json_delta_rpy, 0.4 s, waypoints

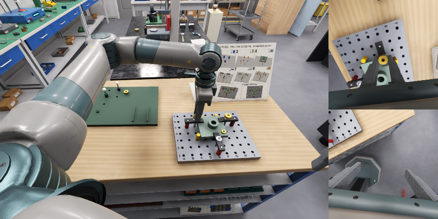R 453 -263 223, 0 0 -100, 0 -100 0, 128. L 571 143 100, 0 -1 -100, 90 44 0, 26. Base. Head 31 45. Camera 126 39 574, 60 37 -71, 51 -86 0

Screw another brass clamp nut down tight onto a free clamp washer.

{"right": {"position": {"x": 0.2, "y": 0.7, "z": 0.2}, "rotation": {"roll": -0.1, "pitch": 0.0, "yaw": 0.0}}, "left": {"position": {"x": -0.8, "y": 3.9, "z": -1.8}, "rotation": {"roll": 0.6, "pitch": 0.4, "yaw": -61.8}, "grip": 0.00}, "base": {"forward": 0.1, "left": 0.0, "turn_left": 0.0}}
